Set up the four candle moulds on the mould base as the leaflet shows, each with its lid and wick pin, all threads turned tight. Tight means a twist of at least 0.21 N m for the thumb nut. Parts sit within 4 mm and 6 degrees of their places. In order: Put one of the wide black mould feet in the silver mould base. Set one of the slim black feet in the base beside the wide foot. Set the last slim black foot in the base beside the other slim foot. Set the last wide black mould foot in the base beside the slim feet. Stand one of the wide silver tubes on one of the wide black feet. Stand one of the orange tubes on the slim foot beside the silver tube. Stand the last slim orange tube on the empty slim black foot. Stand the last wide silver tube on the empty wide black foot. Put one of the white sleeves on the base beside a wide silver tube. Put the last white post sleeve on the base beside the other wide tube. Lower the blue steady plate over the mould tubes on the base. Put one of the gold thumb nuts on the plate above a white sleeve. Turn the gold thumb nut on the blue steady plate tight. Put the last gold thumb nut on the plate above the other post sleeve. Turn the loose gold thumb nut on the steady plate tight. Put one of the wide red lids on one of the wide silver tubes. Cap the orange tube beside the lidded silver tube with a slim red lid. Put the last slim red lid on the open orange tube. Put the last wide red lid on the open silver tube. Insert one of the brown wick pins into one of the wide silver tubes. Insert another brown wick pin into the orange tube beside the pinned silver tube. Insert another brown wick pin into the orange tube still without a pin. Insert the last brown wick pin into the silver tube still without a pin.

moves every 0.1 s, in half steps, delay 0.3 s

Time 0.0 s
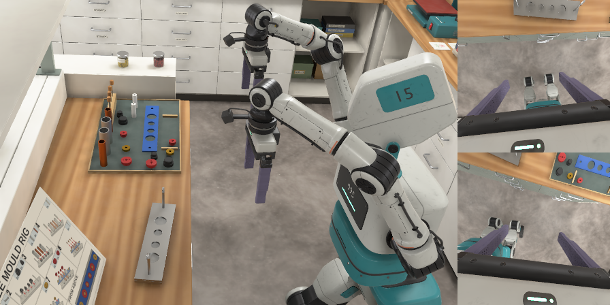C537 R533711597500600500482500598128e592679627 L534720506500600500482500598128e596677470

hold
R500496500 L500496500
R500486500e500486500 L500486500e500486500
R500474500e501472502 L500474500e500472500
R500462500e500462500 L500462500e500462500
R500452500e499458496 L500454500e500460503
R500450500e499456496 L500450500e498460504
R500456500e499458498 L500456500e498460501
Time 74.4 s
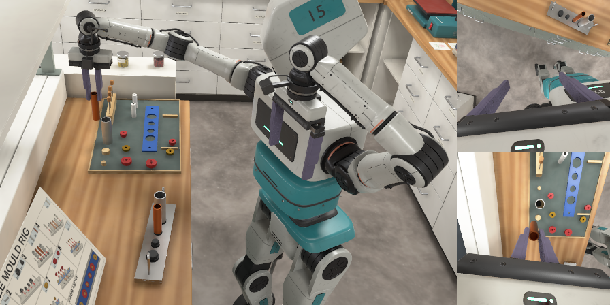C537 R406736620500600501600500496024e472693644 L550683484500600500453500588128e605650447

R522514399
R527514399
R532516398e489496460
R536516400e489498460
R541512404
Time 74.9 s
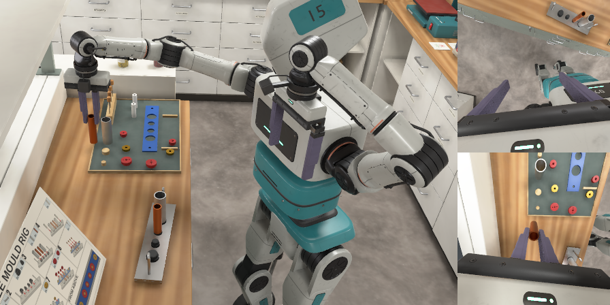C537 R410739591500600501600500496024e468694633 L550683484500600500453500588128e605650447

R545514406
R549516407
R553514409
R559514413
R563514415
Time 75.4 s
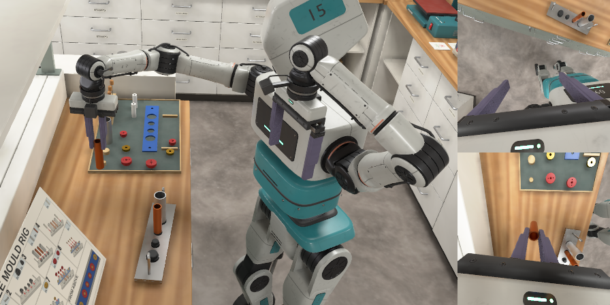C537 R422744561500600501600500496024e464695619 L550683485500600500453500588128e606650446

R567516417
R569516420
R571518426
R574520429
R575524430
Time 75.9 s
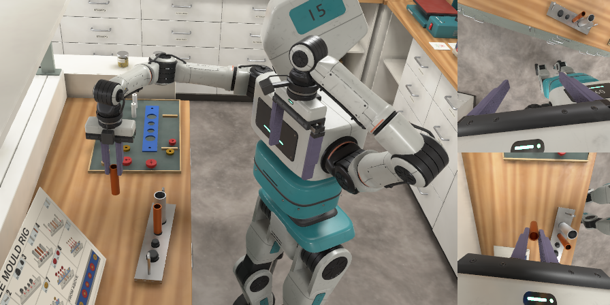C537 R437748540500600500600500496024e463697608 L550683484500600500453500588128e605650446

R575528433
R571534441
R561538454
R542538469
R522534483
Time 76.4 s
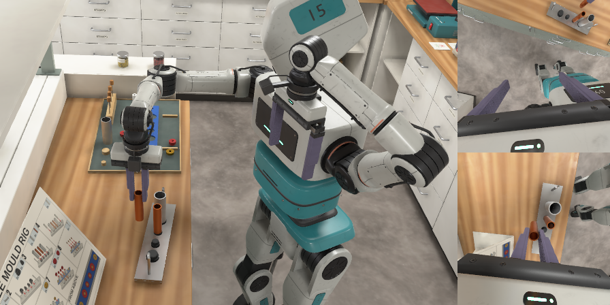C537 R458754520500600500600500496024e465699593 L550683484500600500453500588128e605650446

R509520493
hold
hold
hold
R500500500
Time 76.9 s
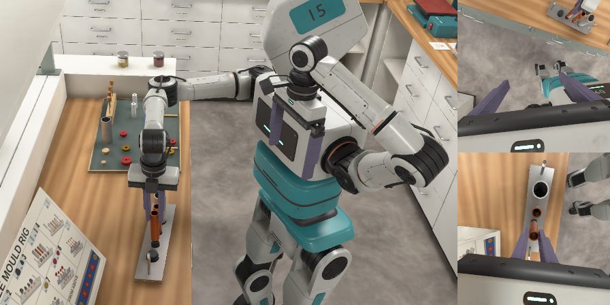C537 R468763512500600500600500496024e466704587 L550683484500600500453500588128e605650446

R500504500
R500510500
R500512500
R500512500
R500512500
R500512500
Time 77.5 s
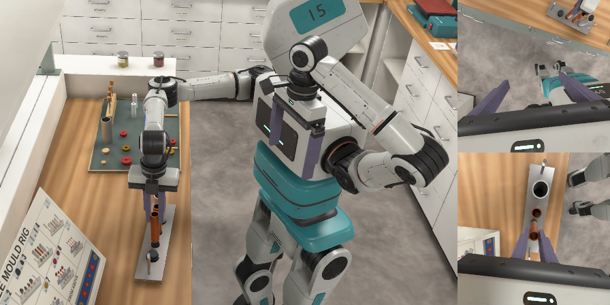C537 R468765512500600500600500496024e466705587 L550683484500600500453500588128e606650446

R500512500
R500512500
R500508500
hold
hold
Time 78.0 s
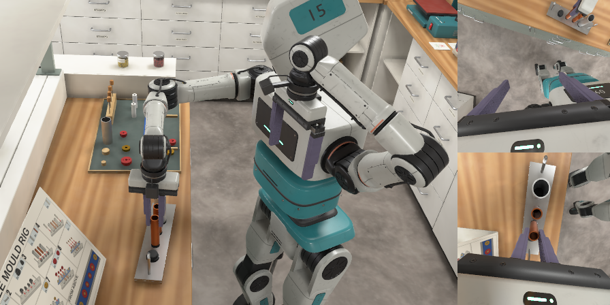C537 R468768512500600500600500496024e466706587 L550683484500600500453500588128e606650446

R500502500500500500515
hold
hold
hold
hold
hold
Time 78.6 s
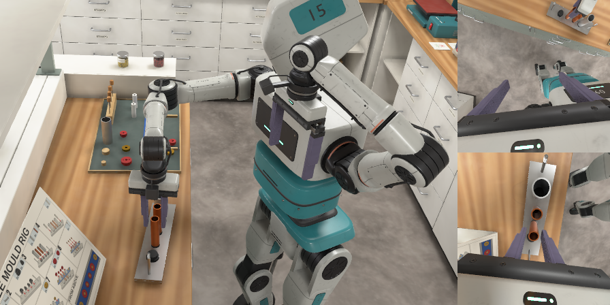C537 R468769512500600500600500496039e466707587 L550683484500600500453500588128e606650446

R500474500
R500448503
R498428517
R497422538
R492432565
R487452587e489464580
R484472599e494462599
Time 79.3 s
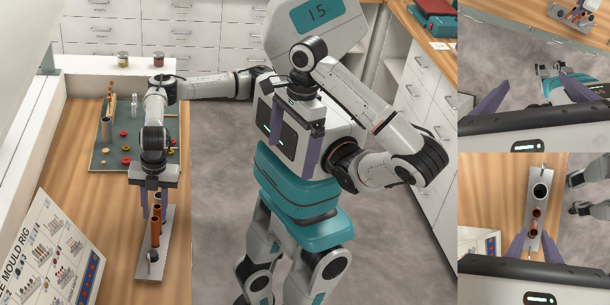C537 R468759514500600500600500496039e466702588 L550683484500600500453500588128e605650446

R485484604
R481494605
R475500604502500499511
R472504604
R471506602
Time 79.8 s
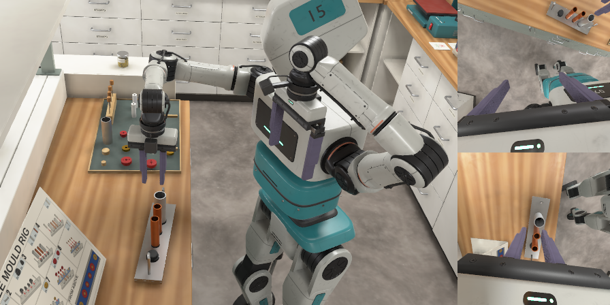C537 R464747537499600499600501496039e464694611 L550683484500600500453500588128e605650447

R468508602
R465508601
R463508598
R459508596
R456506596
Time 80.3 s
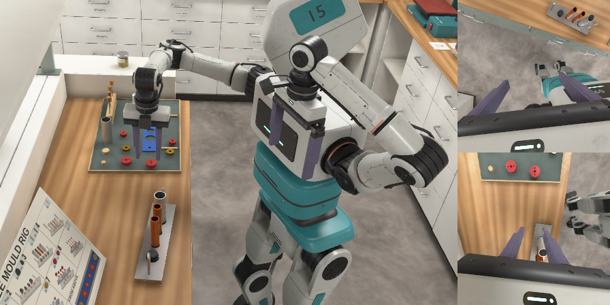C537 R457748565500600499600500496050e469697638 L550683484500600500453500588128e605650447

R453506596
R449508594
R447508591e529500533
R444506590e525494526
R441506590e518498519
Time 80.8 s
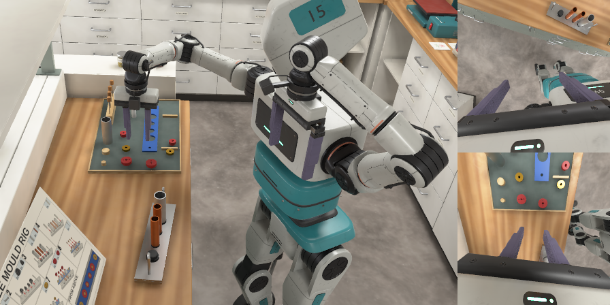C537 R445750592500600500600500496050e480700657 L550683484500600500453500588128e605650447

R440510586
R439514584
R435518582
R434522578
R439528568
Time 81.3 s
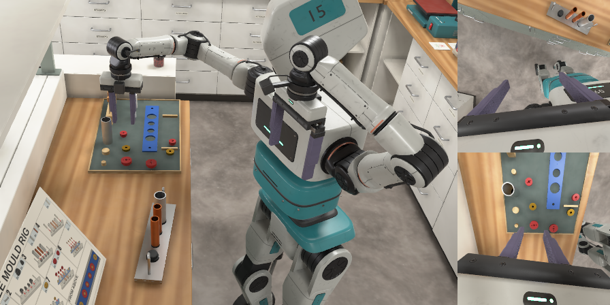C537 R429752617500600499600500496050e486701663 L550683484500600500453500588128e605650447

R446534558
R463538537
R481534518
R491520505
hold
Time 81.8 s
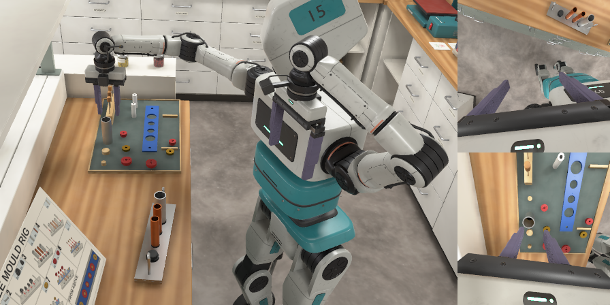C537 R411760638501600499600499496050e482702660 L550683484500600500453500588128e605650447

R499500498
hold
R500504500
R500528500
R500552500500500500460
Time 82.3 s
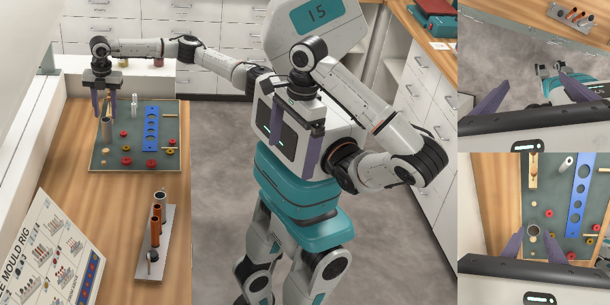C537 R410764640500600500600500496050e482703659 L550683484500600500453500588128e605650447

R500546500500500500460
R499526498500500500460
hold
R500502500500500500463
hold
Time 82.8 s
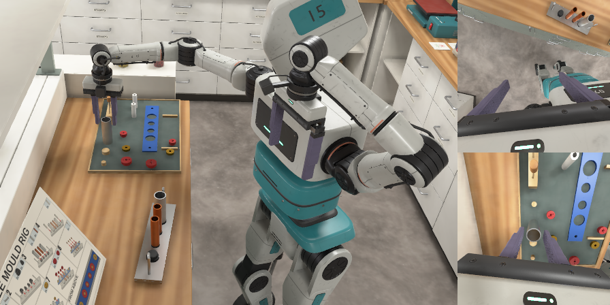C537 R410772640500600500600500496050e482705660 L550683485500600500453500588128e605650447

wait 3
R500476500
R502448499
R503420490
R508406478
R518414452
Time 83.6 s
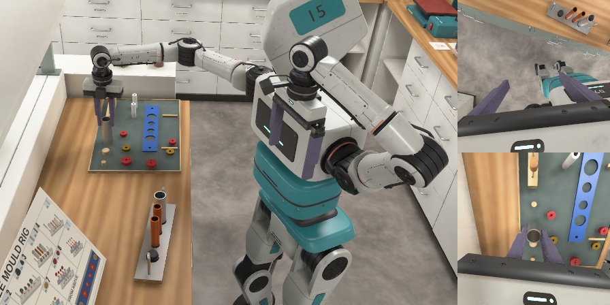C537 R410771640500600500600500496035e482705659 L550683485500600500453500588128e605650447

R529430431
R535448416e491484489
R538462409e493484488
R538474403
R540480399
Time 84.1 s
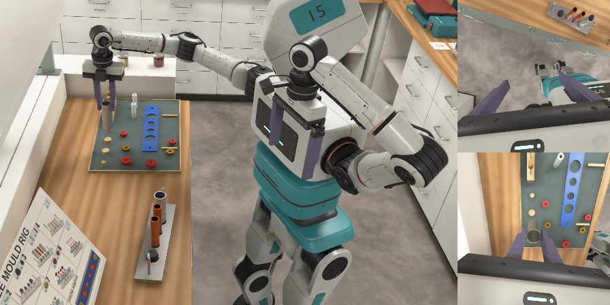C537 R414749630500600501600501496035e481700658 L550683485500600500453500588128e605650447

R540484399
R541488401
R541490401
R539490401
R539490401
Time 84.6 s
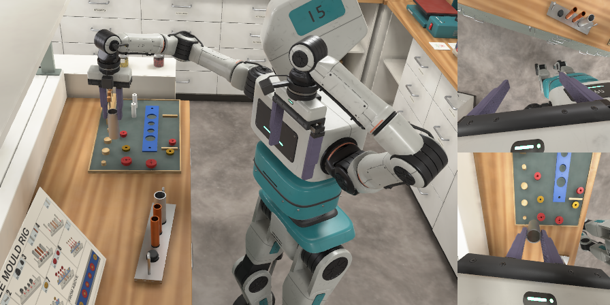C537 R425742604500600501600500496035e477697652 L550683484500600500453500588128e605650447

R540488399e477476445
R540488399e480466442
R541488401e480472436
R541490401
R540490402
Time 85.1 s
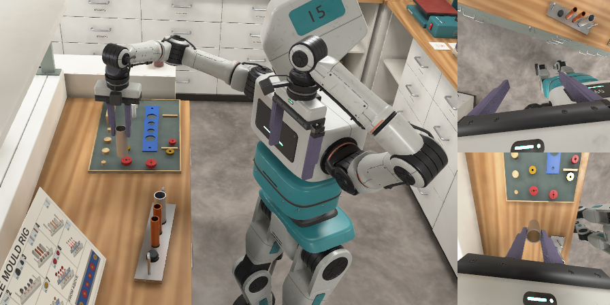C537 R436739576500600501600500496035e470694639 L550683484500600500453500588128e605650447

R539490401e492470425
R539490401e498464423
R540488399
R540488399
R540488402
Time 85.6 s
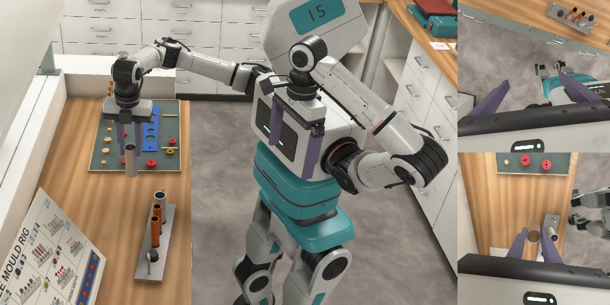C537 R447736549500600501600500496035e466687619 L550683484500600500453500588128e605650447

R540490402
R540492399
R540498402
R534516414
R527540430
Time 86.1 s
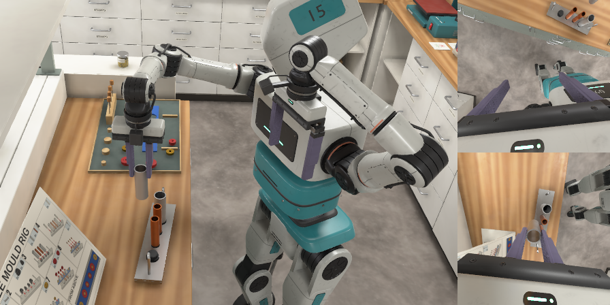C537 R459733521500600501600500496035e468682593 L550683484500600500453500588128e605650447

R516570456
R506592482
R500596497
R498586501
R500568500
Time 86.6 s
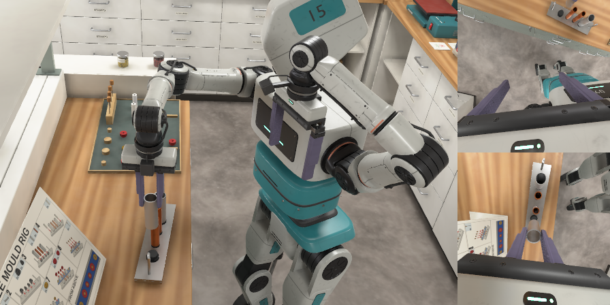C537 R467741500500600501600500496035e474685574 L550683484500600500453500588128e605650447

R500548500
R500524503
hold
R500500500
hold
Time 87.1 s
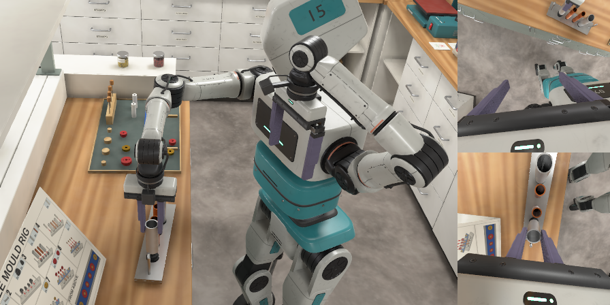C537 R468763500500600500600500496035e472696575 L550683484500600500453500588128e605650447

hold
R500504500
R500510500
R500514500
R502512499
R502510499
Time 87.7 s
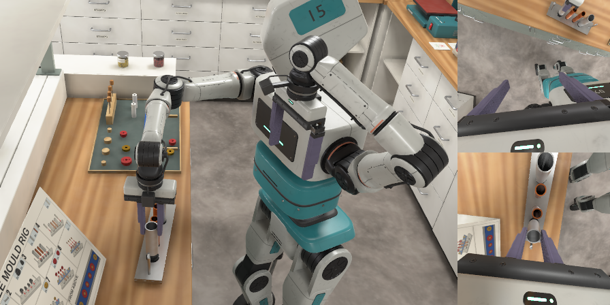C537 R467764500500600500600500496035e471697575 L550683484500600500453500588128e605650447

R500510500
R500512500
R500512500
hold
hold
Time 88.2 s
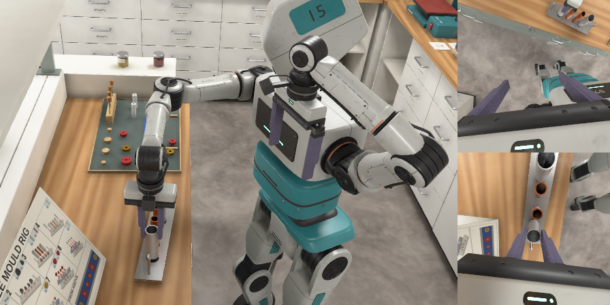C537 R468767500500600500600500496035e471698575 L550683484500600500453500588128e605650447

R500502500500500500515
hold
hold
hold
hold
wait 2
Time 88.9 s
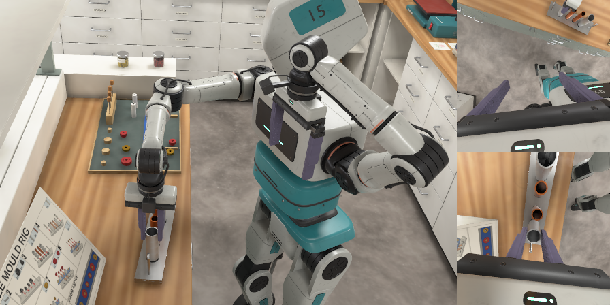C537 R468769500500600500600500496035e471699575 L550683485500600500453500588128e605650447

hold
R498474501
R499446506
R502426519
R503422539
R502436567
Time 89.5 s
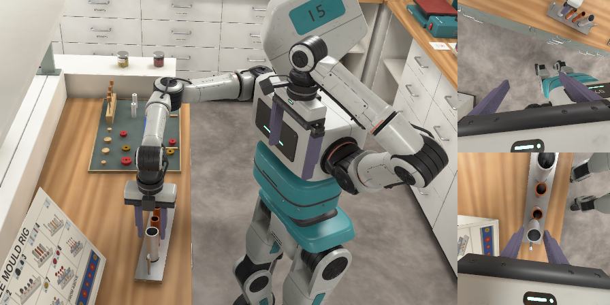C537 R467765500500600500600500496050e471698575 L550683484500600500453500588128e605650447

R502458590
R501476604e479482599
R500488607
R499500608
R498506606
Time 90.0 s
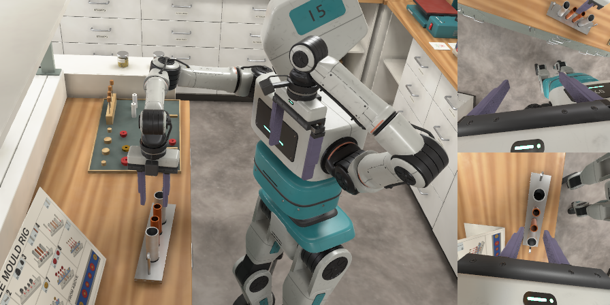C537 R468748520499600499600501496050e466688595 L550683484500600500453500588128e605650447

R496508608
R493510607502500499482
R490512607
R490512607
R489512606
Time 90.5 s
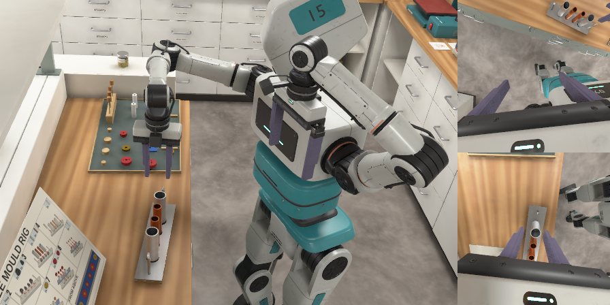C537 R467749546499600499600501496050e465690618 L550683484500600500453500588128e605650447

R488512607
R485512606
R482510606
R481510605
R479512603
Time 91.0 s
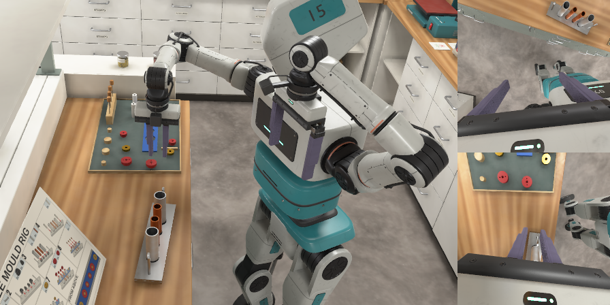C537 R463752576500600499600500496032e474695647 L550683484500600500453500588128e605650447

R478512604
R475510604
R474510602
R473510601
R471510602
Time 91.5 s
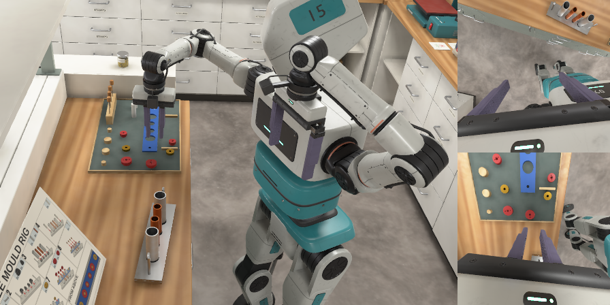C537 R457755605500600499600500496032e491701668 L550683484500600500453500588128e605650447

R468510602e543510522
R467512600e534512517
R467512600e527510512 Le500500503
R464510600e521504507
R461510599e511502501
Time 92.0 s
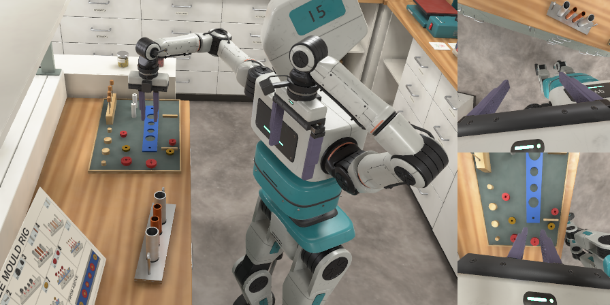C537 R449758633500600499600500496032e506703678 L550683484500600500453500588128e605650447

R461514599
R459516596
R458520595
R456524593
R459532583
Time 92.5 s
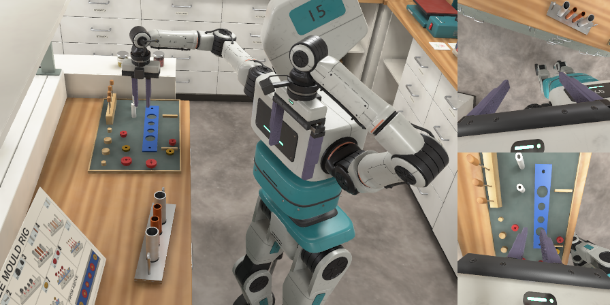C537 R439762660501600499600499496032e511705680 L550683484500600500453500588128e606650447

R465538569
R475540545
R484536525
R492520509
R496506501
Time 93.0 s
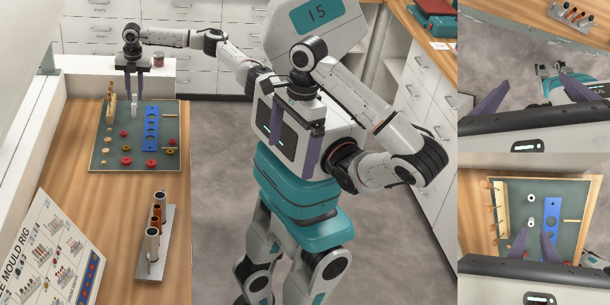C537 R429770683501600499600499496032e504704677 L550683484500600500453500588128e606650447

hold
hold
R500524500
R500546500500500500468
R499540498
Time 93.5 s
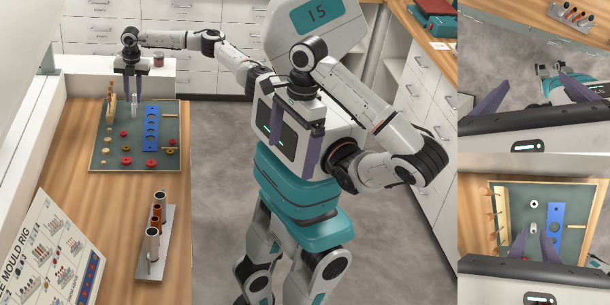C537 R427774685500600500600500496032e502704676 L550683484500600500453500588128e606650447

R499522498
R500508500
hold
R500508500
hold
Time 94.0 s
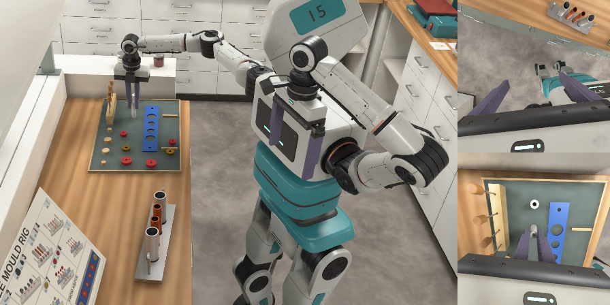C537 R427781685500600500600500496017e501704676 L550683484500600500453500588128e606650447

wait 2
R500484500
R502458499
R504432489
R509422475
R516432449
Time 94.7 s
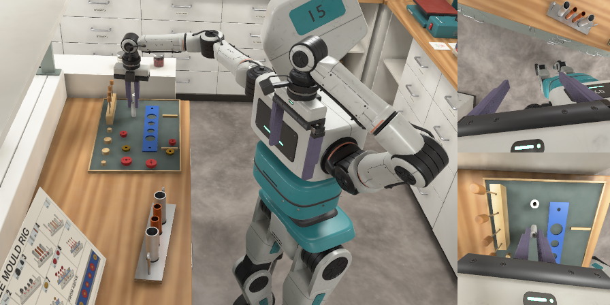C537 R427778685500600500600500496017e501704676 L550683485500600500453500588128e606650447

R524448425
R529462408
R531472404
R530480400e501506502
R532484398
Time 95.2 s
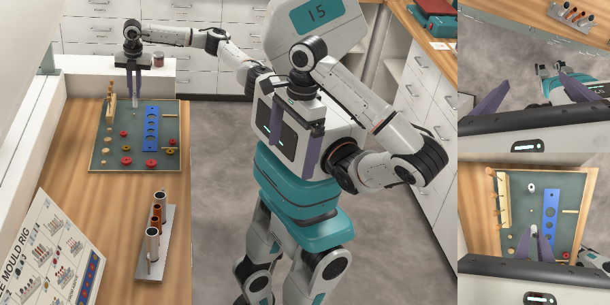C537 R431761672499600501600501496017e506703678 L550683485500600500453500588128e606650447

R532486398
R532488398
R532490398
R532490398
R532490398
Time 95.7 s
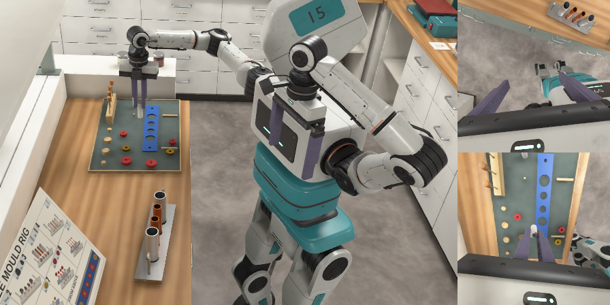C537 R440756645499600501600501496017e506704678 L550683484500600500453500588128e605650447

R530490400e460488475
R530488400e456480471 Le502496496
R531488401
R531488401
R531490401
